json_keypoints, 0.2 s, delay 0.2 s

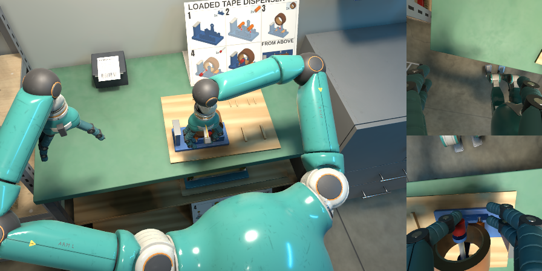R 398 -24 100, 0 0 -100, 22 98 0, 36, tips 0 -27 145, 12 26 146, -12 26 147. L 437 335 229, 0 0 -100, 0 -100 0, 126, tips 0 75 145, 12 -74 147, -12 -74 147. Base. Camera -131 238 1038, 49 -24 -84, -38 -92 4
{"right": {"points": [397.3, -23.6, 220.0, 391.6, -50.8, 99.9, 403.6, 3.7, 100.0], "thumb": [0.0, -27.0, 145.2], "index": [11.5, 25.9, 146.5], "middle": [-11.5, 26.0, 146.8]}, "left": {"points": [436.9, 334.7, 348.6, 437.1, 261.5, 228.7, 436.9, 407.6, 228.5], "thumb": [0.0, 75.1, 145.4], "index": [11.5, -74.1, 146.5], "middle": [-11.5, -74.1, 146.5]}, "base": [0.0, 0.0, 0.000]}

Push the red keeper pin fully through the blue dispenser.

{"right": {"points": [405.2, -25.7, 219.9, 399.5, -52.9, 99.9, 411.5, 1.4, 99.9], "thumb": [0.0, -26.8, 145.4], "index": [11.5, 26.0, 146.4], "middle": [-11.5, 26.1, 146.8]}, "base": [-0.1, 0.0, 0.000]}
